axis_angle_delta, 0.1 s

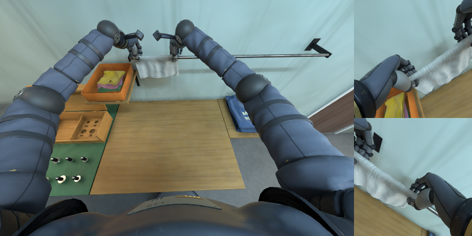R 767 -14 1264, 24 10 -97, 97 9 24, 17, tips 16 30 124, 21 62 125, 4 63 124, -12 60 122, -28 61 110. L 771 169 1266, 23 -11 -97, -96 10 -24, 16, tips 16 -31 124, 21 -62 125, 4 -62 124, -13 -60 122, -28 -61 110. Base. Head -3 54. Camera 121 -3 1594, 58 -3 -81, -5 -100 0

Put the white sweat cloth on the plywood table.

right position: 0.1 0.0 0.4; rotation: 0.60 -0.15 0.78 0.1; gripper: 0.2; thumb: 0.1 1.4 -0.4; index: -0.1 -0.7 -0.2; middle: 0.0 0.0 0.0; ring: 0.0 -0.2 -0.1; little: 0.0 -0.1 0.0
left position: 0.1 0.0 0.3; gripper: 0.1; thumb: 0.1 -1.3 -0.4; index: 0.0 0.4 -0.1; middle: 0.0 0.0 0.0; ring: 0.0 0.0 0.0; little: 0.0 -0.1 0.0
base: 0.0 0.0 0.0
head: 0.1 0.0
